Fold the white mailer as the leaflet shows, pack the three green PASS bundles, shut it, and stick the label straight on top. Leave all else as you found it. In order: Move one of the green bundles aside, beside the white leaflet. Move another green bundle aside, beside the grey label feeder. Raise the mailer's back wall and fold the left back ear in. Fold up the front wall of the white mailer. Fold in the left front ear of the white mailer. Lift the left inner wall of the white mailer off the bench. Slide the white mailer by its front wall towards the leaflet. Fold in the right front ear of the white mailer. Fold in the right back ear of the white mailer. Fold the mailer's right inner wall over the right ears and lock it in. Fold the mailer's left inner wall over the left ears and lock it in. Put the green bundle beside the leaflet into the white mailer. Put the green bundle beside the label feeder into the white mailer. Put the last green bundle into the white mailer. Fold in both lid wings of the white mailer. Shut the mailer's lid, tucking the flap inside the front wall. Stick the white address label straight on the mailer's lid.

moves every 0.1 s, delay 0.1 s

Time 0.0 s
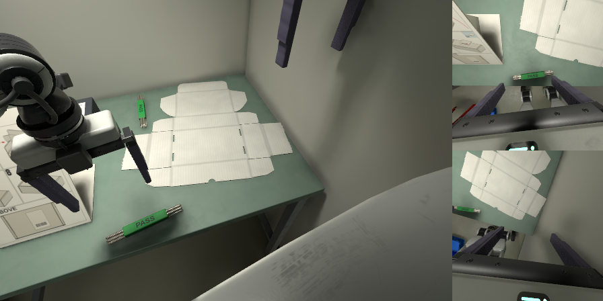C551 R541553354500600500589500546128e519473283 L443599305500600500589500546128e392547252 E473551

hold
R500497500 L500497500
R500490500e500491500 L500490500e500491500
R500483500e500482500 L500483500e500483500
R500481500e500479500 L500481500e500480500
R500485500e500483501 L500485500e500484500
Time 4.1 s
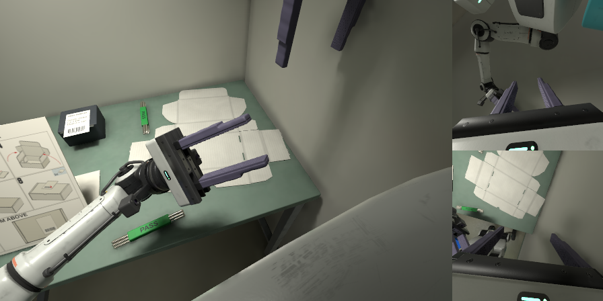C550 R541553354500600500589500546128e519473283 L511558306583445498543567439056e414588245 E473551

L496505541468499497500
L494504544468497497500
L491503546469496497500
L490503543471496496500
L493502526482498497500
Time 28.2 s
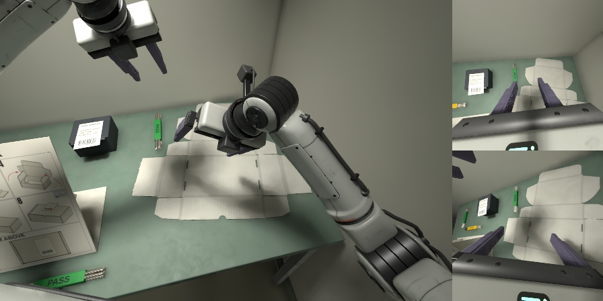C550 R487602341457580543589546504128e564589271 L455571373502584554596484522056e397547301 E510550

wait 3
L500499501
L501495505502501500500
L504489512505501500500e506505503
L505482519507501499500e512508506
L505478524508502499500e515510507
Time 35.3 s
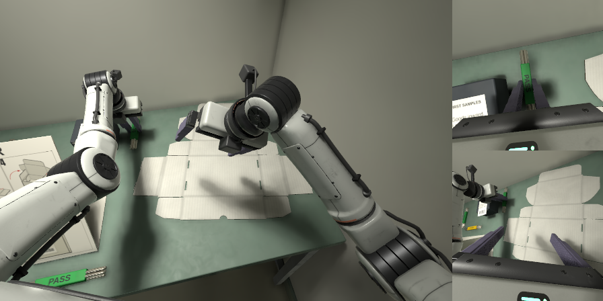C550 R487602341457580543589546503128e564589271 L415644397494594534599500517025e441578302 E510550

L501500500500500500517
hold
hold
hold
hold
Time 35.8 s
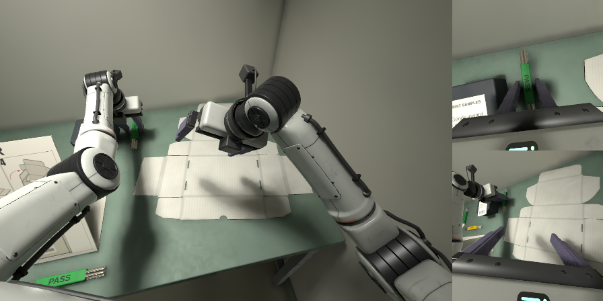C550 R487602341457580543589546503128e564589271 L416644397494594534599500517042e441578302 E510550

hold
R482511504507496507500 L501492496
R465523507513493514497 L502485493
R460527507515492516500 L504484492498501500500
R463525506516492516496 L506486491497501500500
R473525504515494511500 L510491489496502500500
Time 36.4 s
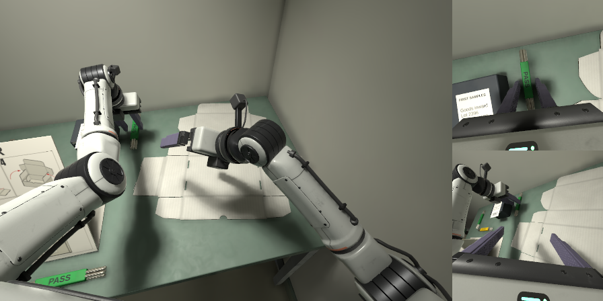C550 R473611344439561550578559521128e564597263 L417638394494594532599500516042e443580301 E510550

R485525502514496504500 L515496487494503500497
R498524499512499496500 L518499486493503501500
R511523497510502490500 L520501485492503501500
R522522495509504484500 L521502484491503500500
R530521494508506480500 L522503483490504500500
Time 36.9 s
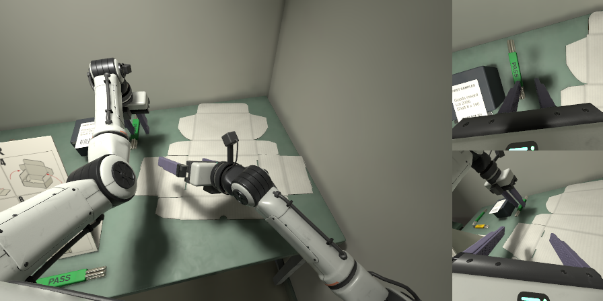C550 R473625344442553562581545537124e565605250 L427636385495598519599503510039e449580300 E510550

R534521493508508479500 L523504483490504500500e511493502
R534520493508508479500 L522504484490504501500
R533519494508507479500 L522504484491504501500
R530517495507507481500 L519504485492503500497
R520510497504505488500 L513502490494502500500
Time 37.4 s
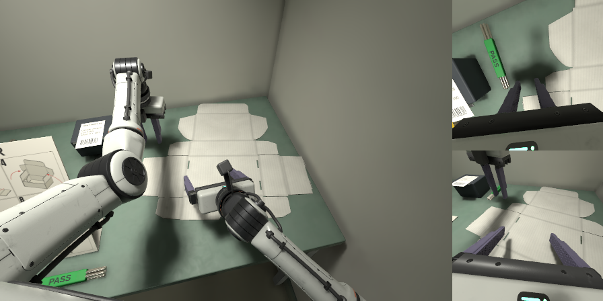C550 R491636340474559577596505529124e565609240 L439639376495600502600505502039e454578301 E510550

R508504498502502495500 L506500496
R503501500
hold
hold
hold
hold
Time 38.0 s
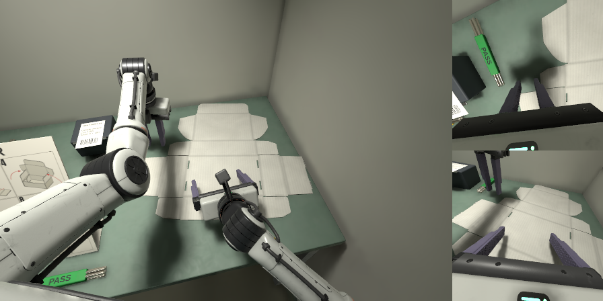C550 R493637339478558578596500527124e565609238 L441639375494600500600506501036e454577301 E510550

hold
R500507500 L500505500
R500514500 L501509500
R500516500500500499500e501501499 L501510500
R500515500e501501500 L501510500
R500516500e500501498 L502510500
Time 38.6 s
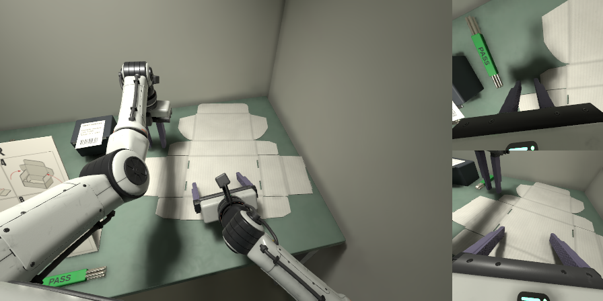C550 R493642339478559578596500527124e565609238 L441642375494600500600506501036e454578301 E510550

R501520498 L502509501
R503521496 L504506501
R504521496 L507503501
L508502501
L506501502
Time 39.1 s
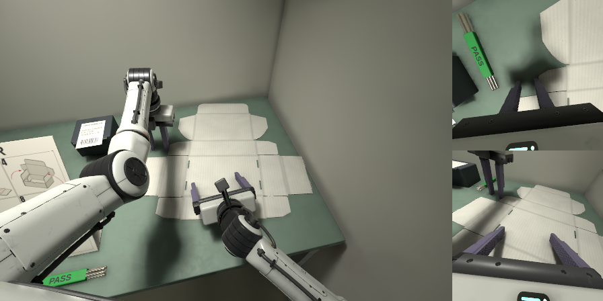C550 R492642341477555581596500527124e564610238 L443645376494600500600506501036e454578301 E510550

L506499502
L506496501
L507492501
L508490501500501498500
L510487501500501495500
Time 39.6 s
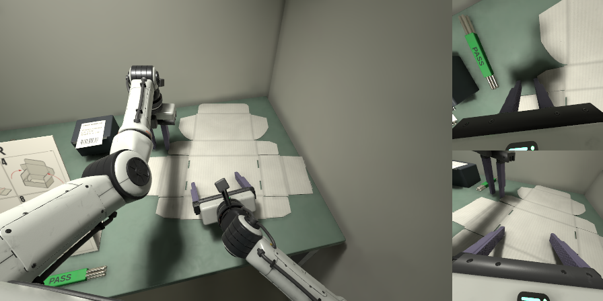C550 R492642341477554581596500527124e565610238 L444643376493600500600507502034e455578301 E510550

L511486501499501491500
L513488501499500486500
L515492500500500483500
L516495500500500482500
L517498500499501482500
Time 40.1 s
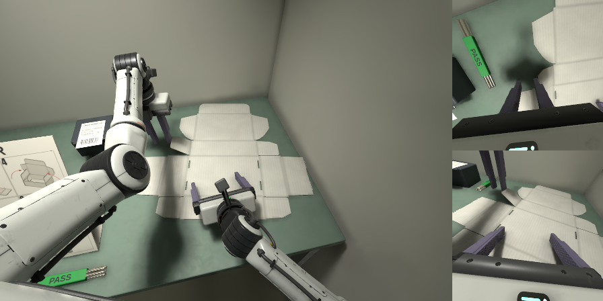C550 R492642341477554581596500527124e565610238 L448636376511599501599489501034e455576303 E510550

L518501500499501481500
L518501501500500482500
L518499502500500483500
L518500502500500483500
L509502501500500486500
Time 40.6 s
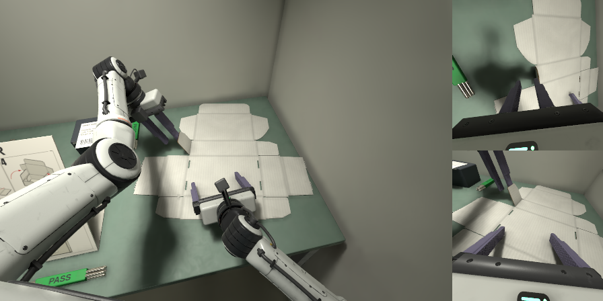C550 R492642341477554581596500527124e564610238 L458634376546589500589454501035e449574305 E510550

L496503501500500491500
L484505501500500495500
L476506501
L473505501500500499500
L476502501
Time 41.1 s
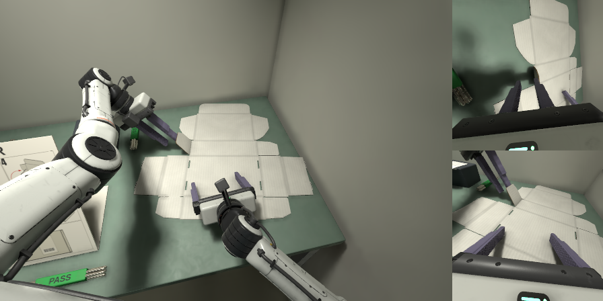C550 R492642341477554581596500527124e564610238 L452636376557582501582443501036e438573306 E510550

L486501501
L495501501
hold
hold
hold
hold
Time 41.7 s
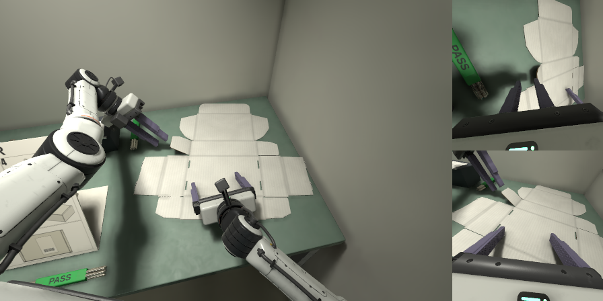C550 R492642341477554581596500527124e564610238 L446636376557582501582443500036e435572306 E510550

L501502502
L500503502
hold
hold
hold
L510495503
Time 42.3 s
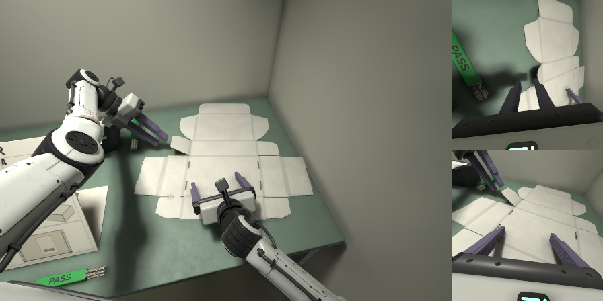C550 R492642341477554581596500527124e564610238 L446636376557582501582443500036e435571307 E510550

L520490504500501498495
L525495504500501496500
L525504504499501495487
L525511503500501494500
L523514504501500493481
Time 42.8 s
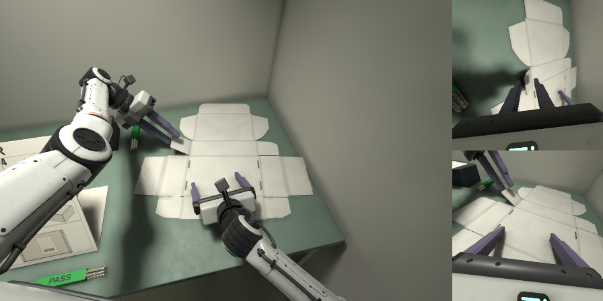C550 R492642341477554581596500527124e564610238 L458635377562578500578438499036e439570307 E510550

L519512503504500494500
L511506503507500497500
L506504501505500499500
L502502501e500509494
Le491508494
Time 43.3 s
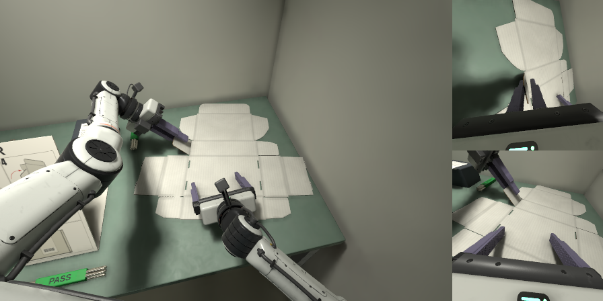C550 R492642341477554581596500527124e564610238 L465638378567574505574433494017e442576304 E510550

Le489507495
Le489506495
Le488506496
Le488505496
L500502501e488504496
